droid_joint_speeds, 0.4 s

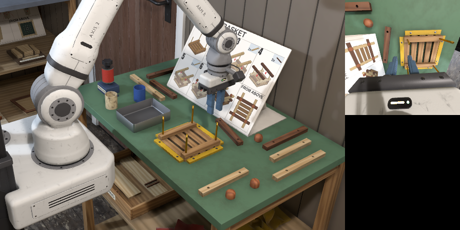R joints 11 24 115 -1 41 75, 518 -92 112, -1 0 -100, -100 -7 1, 26. Torso joints 492. Base. Camera -320 -975 828, 52 68 -53, 81 -59 3

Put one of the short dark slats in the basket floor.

[0.04, 0.34, -0.35, -0.01, 0.00, 0.49, 0.70, 0.000, 0.000, 0.000, 0.000]
